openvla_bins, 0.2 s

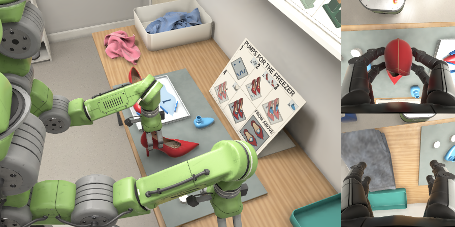R 125 268 833, 0 69 72, -26 -69 67, 126, tips 18 -74 147, 18 74 147, -18 74 147, -18 -74 147. L -68 97 1210, 1 69 72, -29 -69 66, 46, tips 19 31 146, 18 -32 146, -18 -33 146, -18 31 146. Base. Camera 1041, 0 -69 -72

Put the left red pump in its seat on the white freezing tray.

128 128 128 128 128 128 255 128 128 128 128 128 128 128 128 128 128 128 128 128 125 125 128 128 128 64 128 128 128 128 128 128 128 128 128 128 128 128 128 128 128
